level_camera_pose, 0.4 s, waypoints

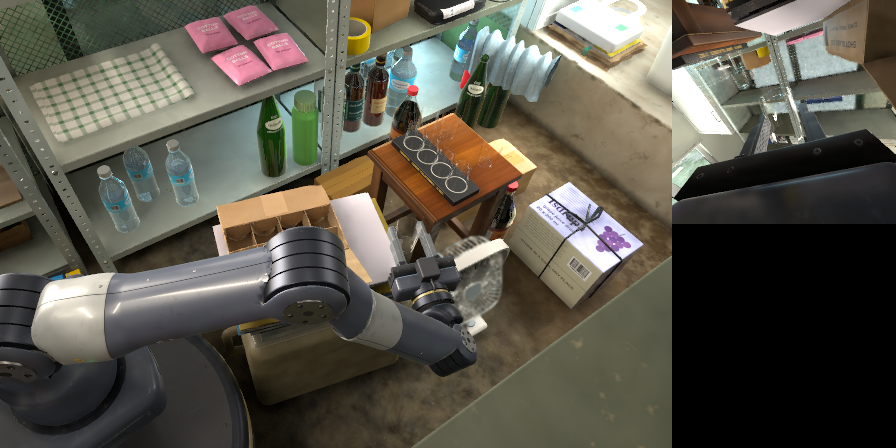R 165 753 555, -24 -9 97, -97 1 -24, 43. Base. Camera 1298, 4 80 60, 100 -5 0
R541688389476491597403501476043 B500500500

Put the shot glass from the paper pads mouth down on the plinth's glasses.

R545672402484490598406472482039
